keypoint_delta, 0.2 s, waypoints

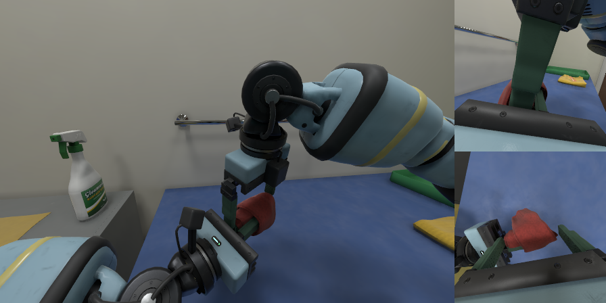R 48 193 270, -3 98 21, 74 -12 67, 110. L 61 217 269, 74 -12 67, 68 17 -72, 5. Base. Head -8 18. Camera 375, 0 31 95, 100 0 0

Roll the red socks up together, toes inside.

R500500500500501500500500500 L500499500503501497497499503 B500500500
